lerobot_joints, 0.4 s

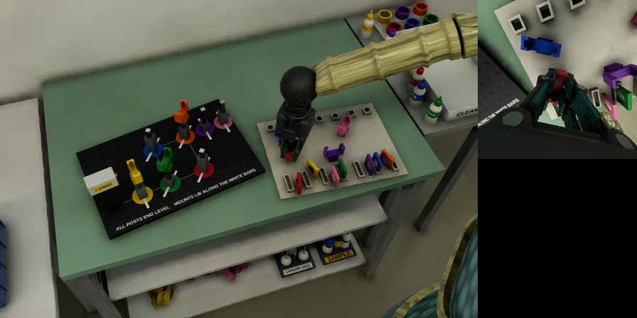R joints 126 36 53 113 113 68 116, 669 -116 854, 0 0 -100, -80 -60 0, 17. Torso joints 461. Camera 82 354 1849, 51 -27 -81, -49 -87 -1
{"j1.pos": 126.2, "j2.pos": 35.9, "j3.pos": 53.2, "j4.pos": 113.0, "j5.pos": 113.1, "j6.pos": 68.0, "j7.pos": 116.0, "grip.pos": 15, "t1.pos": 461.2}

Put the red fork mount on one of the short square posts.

{"j1.pos": 126.6, "j2.pos": 30.3, "j3.pos": 58.0, "j4.pos": 107.2, "j5.pos": 117.5, "j6.pos": 71.6, "j7.pos": 115.1, "grip.pos": 10, "t1.pos": 461.7}
